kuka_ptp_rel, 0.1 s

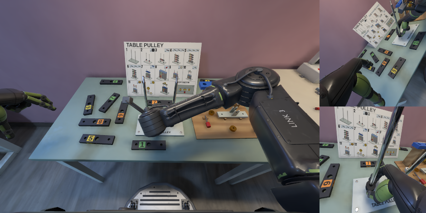R joints 91 10 -105 118 42 -93 151, 426 53 68, 22 36 -90, 86 -51 1, 24, tips 15 27 124, 24 66 126, 6 65 125, -10 43 56, -22 42 51. L joints 99 108 -75 126 106 -74 -6, 312 398 213, 0 0 -100, -90 43 0, 96, tips 15 12 123, 24 -105 124, 6 -106 125, -10 -40 66, -21 -39 60. Torso joints 272. Base. Head 0 49. Camera 99 3 518, 66 0 -75, 0 -100 0

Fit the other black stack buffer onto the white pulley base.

R: PTP_REL {A1 -1.68, A2 0.11, A3 0.18, A4 -0.48, A5 -1.54, A6 -0.28, A7 -0.58}
R: GRIP(8.2)
L: PTP_REL {A1 0.85, A2 -0.33, A3 0.07, A4 -0.26, A5 0.18, A6 -0.88, A7 0.25}
SET_torso({t1 -3.6})
